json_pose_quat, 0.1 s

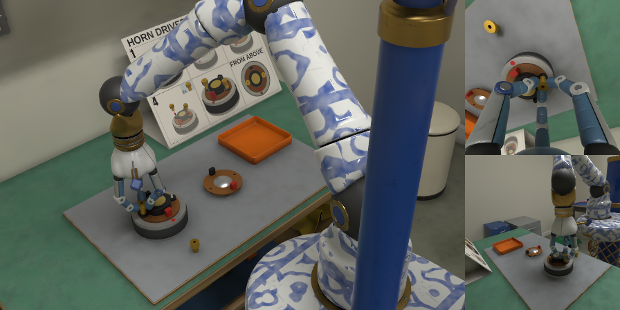R 516 129 89, 0 -1 -100, 86 52 0, 13, tips 0 -14 146, 12 9 146, -12 6 146. Base. Camera -289 537 834, 63 -51 -59, -66 -75 -5
{"arm": {"position": [0.516, 0.129, 0.089], "rotation": [0.001, 0.491, 0.871, -0.003], "gripper": 0.013, "thumb": [0.000, -0.014, 0.146], "index": [0.012, 0.009, 0.146], "middle": [-0.012, 0.006, 0.146]}, "base": [0.000, 0.000, 0.000]}

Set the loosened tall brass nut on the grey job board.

{"arm": {"position": [0.516, 0.128, 0.090], "rotation": [-0.002, 0.251, 0.968, -0.004], "gripper": 0.000, "thumb": [0.000, -0.005, 0.141], "index": [0.000, 0.000, 0.139], "middle": [0.002, 0.002, 0.139]}}
